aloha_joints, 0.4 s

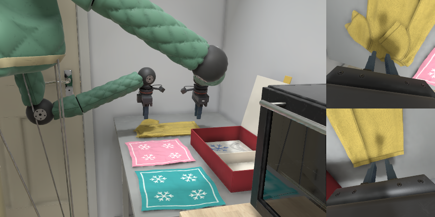R joints 55 28 -77 76 63 -68 -104, 859 -100 78, 9 15 -98, 49 86 17, 26. L joints 6 -4 -21 104 -12 -108 -12, 637 56 83, 8 15 -98, -48 -86 -17, 26. Torso joints 938. Base. Camera -239 -1070 506, 64 72 -26, 75 -66 1
[0.102, -0.064, -0.361, 1.807, -0.207, -1.885, -0.217, 0.23, 0.953, 0.486, -1.338, 1.321, 1.097, -1.194, -1.814, 0.23, 0.938, 0.000, 0.000, 0.000]

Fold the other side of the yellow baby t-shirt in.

[0.162, -0.046, -0.264, 1.734, -0.100, -1.873, -0.277, 0.23, 0.989, 0.385, -1.368, 1.203, 1.091, -1.256, -1.814, 0.23, 0.938, 0.000, 0.000, 0.001]
